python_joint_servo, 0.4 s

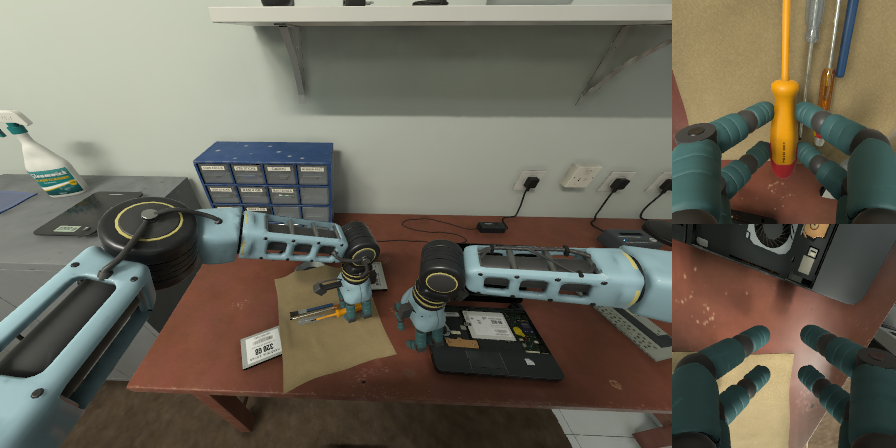R joints 99 51 -113 122 86 -74 -126, 388 -168 69, 0 0 -100, -96 -29 0, 22, tips 19 -18 131, 19 20 132, -19 19 131, -19 -20 131. L joints 96 5 -112 82 -81 70 92, 451 -36 54, 0 0 -100, 96 30 0, 13, tips 19 15 130, 19 -14 130, -19 -17 131, -19 17 131. Torso joints 616. Base. Camera 140 -1 580, 77 1 -63, 2 -100 0
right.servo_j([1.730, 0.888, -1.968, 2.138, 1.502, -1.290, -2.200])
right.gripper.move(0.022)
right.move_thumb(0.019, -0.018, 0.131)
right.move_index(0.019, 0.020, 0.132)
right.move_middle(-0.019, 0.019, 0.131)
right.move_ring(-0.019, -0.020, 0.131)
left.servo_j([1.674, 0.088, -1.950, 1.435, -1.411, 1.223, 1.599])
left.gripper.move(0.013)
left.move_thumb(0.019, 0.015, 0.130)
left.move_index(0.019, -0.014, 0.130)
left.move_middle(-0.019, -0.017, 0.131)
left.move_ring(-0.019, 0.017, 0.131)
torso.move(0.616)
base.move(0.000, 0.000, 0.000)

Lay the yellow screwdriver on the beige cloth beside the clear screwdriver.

right.servo_j([1.729, 0.889, -1.968, 2.138, 1.501, -1.288, -2.201])
right.gripper.move(0.020)
right.move_index(0.019, 0.019, 0.132)
right.move_middle(-0.019, 0.018, 0.131)
right.move_ring(-0.019, -0.018, 0.131)
left.servo_j([1.614, 0.064, -1.987, 1.394, -1.456, 1.168, 1.600])
left.gripper.move(0.000)
left.move_thumb(0.019, 0.014, 0.130)
left.move_index(0.019, -0.012, 0.129)
left.move_middle(-0.019, -0.015, 0.130)
left.move_ring(-0.019, 0.015, 0.130)
